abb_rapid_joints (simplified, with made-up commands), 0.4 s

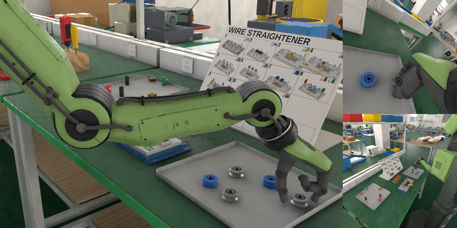R joints 31 0 68 -62 1, 662 -158 23, 0 0 -100, 100 -1 0, 27, tips 15 18 124, 15 76 125, 6 43 75, -10 40 66. Torso joints 732. Base. Camera 372 -762 423, 6 93 -35, 100 -7 1
MoveAbsJ [31.5,0.3,67.9,-62.4,0.6], v10, fine, tool0;
g_MoveTo 27.4;
Set_thumb [15.1,17.6,124.2];
Set_index [15.1,76.5,125.3];
Set_middle [6.1,43.4,74.6];
Set_ring [-9.8,40.1,66.5];
Set_torso [731.6];
Set_base [0.0,0.0,0.0];

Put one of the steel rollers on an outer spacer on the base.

MoveAbsJ [31.4,0.3,68.0,-62.5,0.6], v10, fine, tool0;
g_MoveTo 19.7;
Set_thumb [15.1,22.6,124.2];
Set_index [15.1,71.5,125.3];
Set_middle [6.0,43.4,74.7];
